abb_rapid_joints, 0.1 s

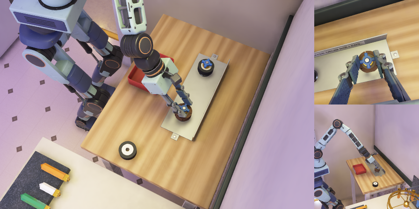R joints 6 40 -38 108 88 33 86, 568 -308 78, 55 -12 -83, -21 -98 0, 36. Torso joints 367. Camera 585 -753 985, -10 43 -90, 97 24 0
MoveAbsJ [5.9,39.9,-38.3,107.9,87.8,33.1,85.8], vmax, fine, tool0;
g_MoveTo 36.5;
Set_torso [366.6];

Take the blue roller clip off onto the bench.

MoveAbsJ [5.6,39.4,-38.7,107.9,87.0,33.2,86.5], vmax, fine, tool0;
g_MoveTo 26.9;
